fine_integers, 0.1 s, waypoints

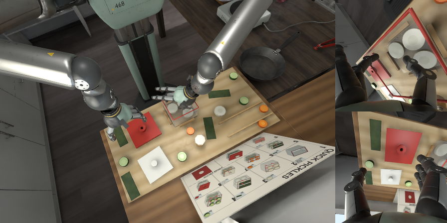R 471 -231 163, -1 0 -100, -26 97 0, 117, tips 0 -69 146, 23 65 147, 0 66 147, -23 66 147. L 426 -9 77, -35 -34 -87, 61 62 -49, 56, tips 0 37 145, 23 -101 131, 0 -36 147, -23 -101 131. Base. Camera 777 -138 761, -43 11 -90, 44 89 -10
47063,-23077,16328,4069,-31083,-24,11711,0,-6901,14581,2303,6510,14718,0,6580,14736,-2303,6575,14705,42650,-901,7748,-10833,-26424,6892,5562,0,3737,14481,2303,-10066,13082,0,-3596,14688,-2303,-10067,13082,0,0,0

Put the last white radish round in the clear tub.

47590,-23310,16334,4210,-31024,-208,10826,0,-6306,14572,2303,5834,14718,0,6130,14697,-2303,5776,14684,42558,-1007,10241,-11026,-26309,6881,6203,0,4109,14481,2303,-10163,12927,0,-3860,14689,-2303,-10164,12926,-37,-23,-1
